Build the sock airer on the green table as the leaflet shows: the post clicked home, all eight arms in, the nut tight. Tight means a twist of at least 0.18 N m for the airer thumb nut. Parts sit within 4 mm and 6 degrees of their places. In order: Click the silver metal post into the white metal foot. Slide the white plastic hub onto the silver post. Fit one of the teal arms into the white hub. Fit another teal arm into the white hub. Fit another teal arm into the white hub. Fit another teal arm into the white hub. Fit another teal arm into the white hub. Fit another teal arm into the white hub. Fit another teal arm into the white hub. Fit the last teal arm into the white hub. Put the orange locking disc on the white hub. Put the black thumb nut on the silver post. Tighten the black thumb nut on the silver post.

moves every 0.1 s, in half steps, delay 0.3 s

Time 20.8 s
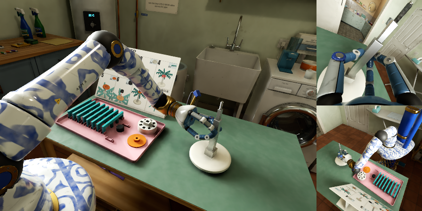C532 R551593362572501431431498428011t500477646i501507645m492507642e465534366

R480494461500512497500
R485494473501508499500
R492494486
hold
R499494499500502497500
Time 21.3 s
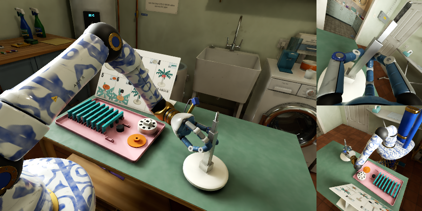C532 R543593345561501421421498439011t500477646i501507645m492507642e465529364

hold
hold
R497494500503500497500
hold
hold
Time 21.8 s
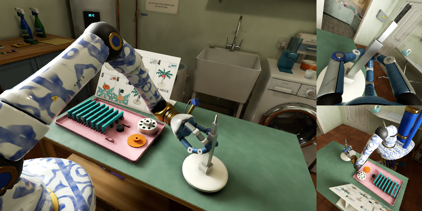C532 R542593344560501420420498440011t500477646i501507645m492507642e465529363

R499492499
R499492499500500497500
hold
hold
hold
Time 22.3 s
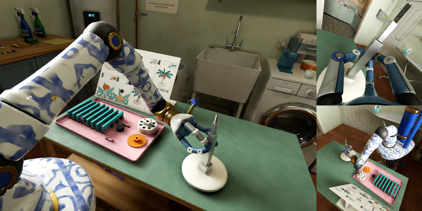C532 R542593344560501420420499440011t500477646i501507645m492507642e465529363

hold
R499494499
hold
hold
hold
